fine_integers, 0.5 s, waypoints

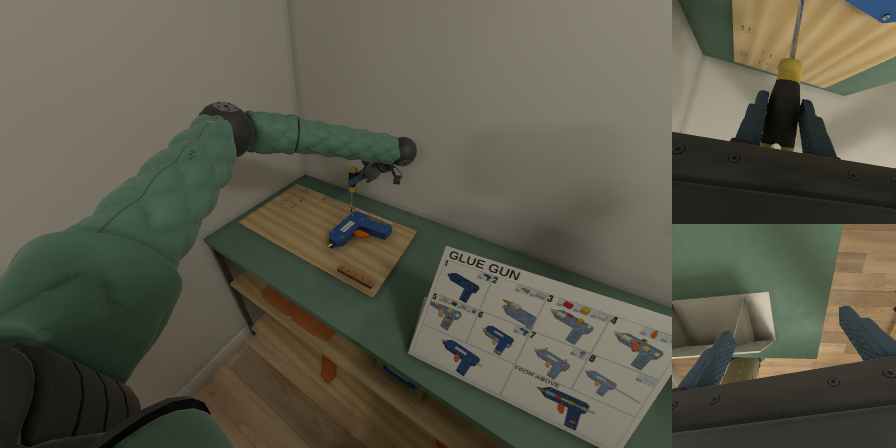R 645 -560 1168, 0 0 -100, 0 -100 0, 110. L 917 238 1010, 7 75 -66, -100 10 0, 33. Base. Head 20 40. Camera 144 25 1478, 71 26 -65, 34 -94 -1
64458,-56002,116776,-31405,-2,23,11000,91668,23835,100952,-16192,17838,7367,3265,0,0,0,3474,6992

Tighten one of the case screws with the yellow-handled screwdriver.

64456,-56083,116730,-31412,-6,3,11000,91907,23308,100323,-18330,16344,8379,1848,53,-32,-5,3468,6993
